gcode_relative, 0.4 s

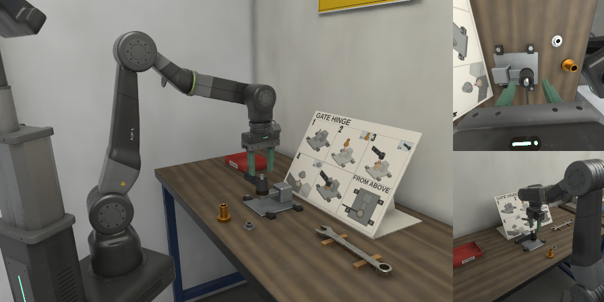R 388 -319 133, 0 0 -100, -85 52 1, 56. Base. Camera -560 -762 507, 82 49 -29, 50 -87 -5

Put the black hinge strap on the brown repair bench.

G91 G1 X4.7 Y1.4 Z-39.4 A-0.1 B0.0 C-0.8 S56.2
